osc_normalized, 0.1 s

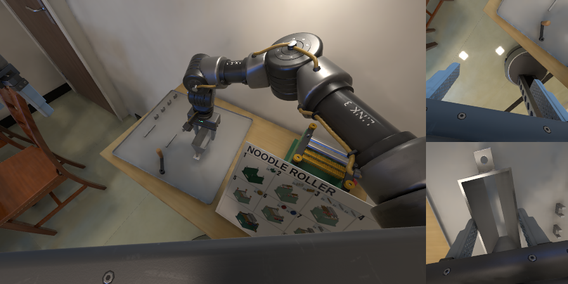R 556 6 88, 0 0 -100, 43 90 0, 61. L 423 399 394, 0 0 -100, -17 -98 0, 110. Base. Head -3 56. Camera 122 -2 675, 56 -3 -83, -5 -100 0

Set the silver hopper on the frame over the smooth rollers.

[-0.023, -0.128, 0.107, -0.001, -0.003, 0.169, 0.07, 0.000, 0.000, 0.000, 0.000, 0.000, 0.000, -1.00, 0.000, 0.000, 0.000, 0.000, 0.000]
